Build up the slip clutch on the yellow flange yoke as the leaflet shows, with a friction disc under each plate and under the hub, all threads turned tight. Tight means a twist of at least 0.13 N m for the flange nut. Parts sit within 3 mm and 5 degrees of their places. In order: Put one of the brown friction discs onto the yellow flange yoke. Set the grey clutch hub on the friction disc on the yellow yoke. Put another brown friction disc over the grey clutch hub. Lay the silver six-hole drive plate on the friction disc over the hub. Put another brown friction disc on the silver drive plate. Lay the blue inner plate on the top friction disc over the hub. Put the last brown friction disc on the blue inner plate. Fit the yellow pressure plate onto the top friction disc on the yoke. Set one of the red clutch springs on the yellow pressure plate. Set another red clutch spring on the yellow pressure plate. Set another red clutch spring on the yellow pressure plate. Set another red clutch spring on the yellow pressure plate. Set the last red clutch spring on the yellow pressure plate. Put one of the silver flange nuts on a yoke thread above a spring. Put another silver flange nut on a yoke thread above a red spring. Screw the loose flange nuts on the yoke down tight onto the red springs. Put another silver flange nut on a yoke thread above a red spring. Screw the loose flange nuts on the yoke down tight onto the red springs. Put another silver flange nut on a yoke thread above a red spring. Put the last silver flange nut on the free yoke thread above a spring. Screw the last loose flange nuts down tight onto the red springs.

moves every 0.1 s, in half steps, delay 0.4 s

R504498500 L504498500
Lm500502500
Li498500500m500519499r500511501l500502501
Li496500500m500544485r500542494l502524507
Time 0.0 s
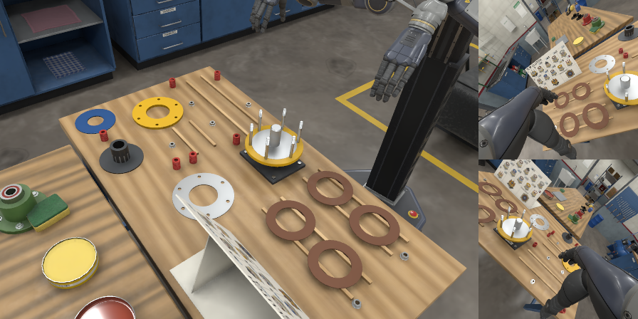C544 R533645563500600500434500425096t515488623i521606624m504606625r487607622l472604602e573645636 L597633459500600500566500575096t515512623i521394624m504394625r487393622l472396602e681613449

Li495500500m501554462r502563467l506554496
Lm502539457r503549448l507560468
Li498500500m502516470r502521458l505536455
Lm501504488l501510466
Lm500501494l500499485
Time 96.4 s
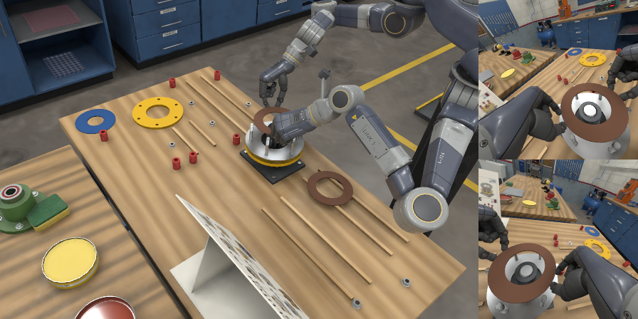C544 R533682501503592462401497485006t513531625i515562626m506544574r490540566l480534561e583651598 L539681463494593536599502510006t514468624i515438625m506456574r490460566l481466560e606664385

R507530492e502514496 L505530510e508508501
R507536490 L505536510e508510503
R507538490 L503540510e512520507
R507534490 L503534510
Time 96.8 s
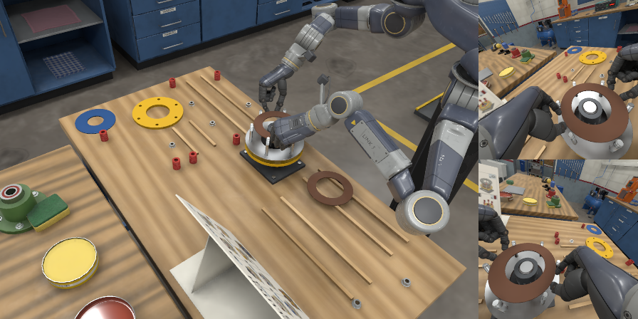C544 R533686501504592462401498484006t513531625i515562626m506544574r490540566l480534561e585653598 L539686463494593536599502510006t514468624i515438625m506456574r490460566l481466560e608667386

R507524490 L505524510502504500500
R507512492 L505514512
hold
hold
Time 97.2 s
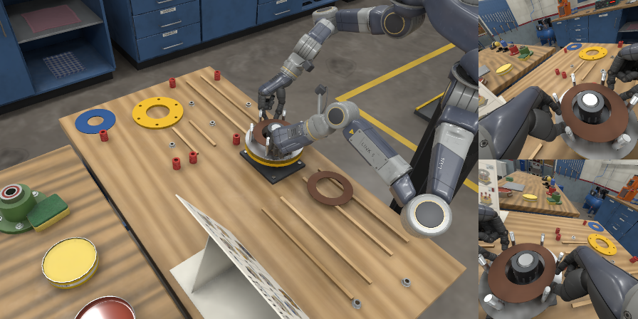C544 R533694501504592462401498484006t513531625i515562626m506544574r490540566l480534561e586657598 L539694463494593535599502510006t514468624i515438625m506456574r490460566l481466560e611670386

hold
R508498497 L504498502
R506496506 L506498494
R505488510 L505488492
R503476510500500500500 L505474490
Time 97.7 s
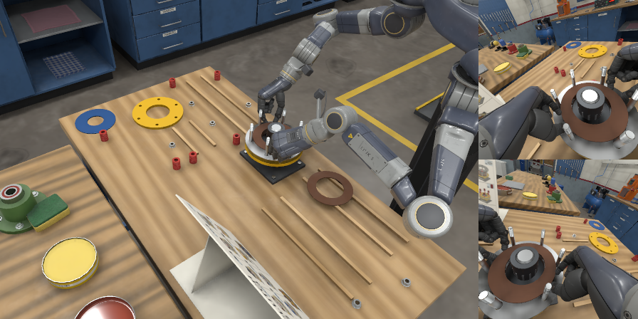C544 R533697501504592462401498484006t513531625i515562626m506544574r490540566l480534561e588659598 L539696464495593536600502510006t514468624i515438625m506456574r490460566l481466560e613672386

R500468506 L501468492
R502478502 L500480498
hold
hold
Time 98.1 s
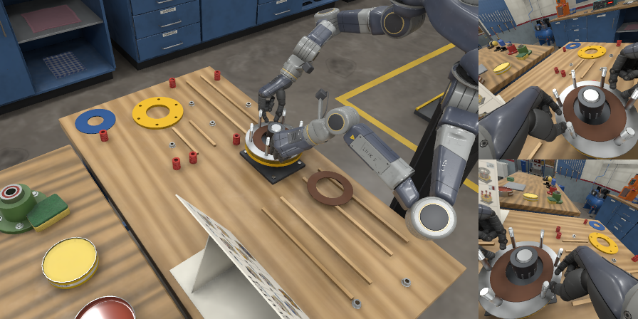C544 R534695502505592461401498483006t515532625i515562626m506544574r490540566l480534561e589659599 L539695462495593536600502509006t515468624i516438625m506456574r490460566l481466560e614672385

R502488502 L502488498
R500478504 L504478496500498500500
R500474506502502500500 L504474494
R500470506 L502470494498498500500
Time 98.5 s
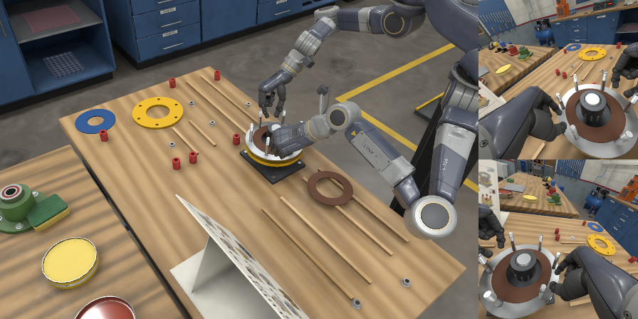C544 R534691503505592461401498484006t515532625i515562626m506544574r490540566l480534561e588657599 L539691462495593536600502509006t515468624i516438625m506456574r490460566l481466560e613670385

R500454504 L502454496
R500442500e484466503 L502442500
R502450500e484466499 L502450502
R504468500e490478499 L502466500
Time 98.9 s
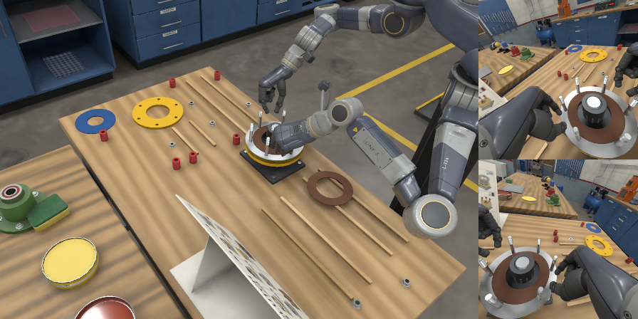C544 R533687504504592462401498484006t515532625i515562626m506544574r490540566l480534561e587655600 L539687460495593536600502510006t515468624i516438625m506456574r490460566l481466560e612668384

R502484500 L502484500
R502494500
hold
L502498500
